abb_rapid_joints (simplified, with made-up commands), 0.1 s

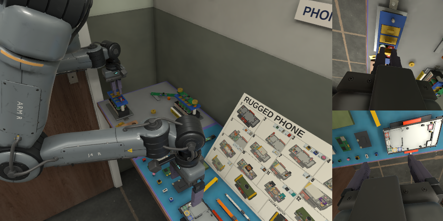R joints -29 -9 17 124 7 -94 -27, 239 -330 926, 0 0 -100, 0 -100 0, 94. L joints -28 1 1 122 19 -94 71, 266 278 919, 0 0 -100, 100 0 0, 15. Torso joints 607. Base. Camera 0 -640 1497, 40 69 -60, 86 -51 -2
T_ROB_R: MoveAbsJ [-29.3,-9.4,17.2,124.3,7.1,-93.8,-26.6], v10, fine, tool0;
T_ROB_R: g_MoveTo 94.0;
T_ROB_L: MoveAbsJ [-28.0,0.9,0.8,121.6,18.6,-94.1,71.2], v10, fine, tool0;
T_ROB_L: g_MoveTo 15.2;
Set_torso [606.9];
Set_base [0.0,0.0,0.0];

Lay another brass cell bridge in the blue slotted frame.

T_ROB_R: MoveAbsJ [-29.2,-9.4,17.2,124.3,7.1,-93.7,-26.6], v10, fine, tool0;
T_ROB_L: MoveAbsJ [-28.5,0.8,0.3,121.2,18.6,-93.1,71.4], v80, fine, tool0;
T_ROB_L: g_MoveTo 11.2;
Set_base [0.1,0.0,0.0];
